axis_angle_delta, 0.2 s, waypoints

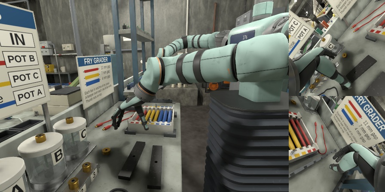R 488 -226 1043, 0 0 -100, 98 19 0, 16, tips 13 25 105, 18 53 105, 3 54 105. L 534 270 1004, -1 0 -100, -98 21 1, 81, tips 13 10 103, 18 -89 104, 3 -90 105. Base. Camera 460 731 1229, 6 -96 -26, -100 -5 -4

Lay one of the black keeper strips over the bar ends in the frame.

right position: 0.0 0.0 0.0; gripper: 1.6; thumb: 0.0 0.0 0.0; middle: 0.0 0.0 0.0
left position: 0.0 0.0 -1.6; rotation: 0.27 -0.96 0.00 0.7; gripper: 7.7; thumb: 0.0 -0.7 0.1; index: 0.0 0.7 0.1; middle: 0.0 0.8 0.0
base: 0.0 0.0 0.0
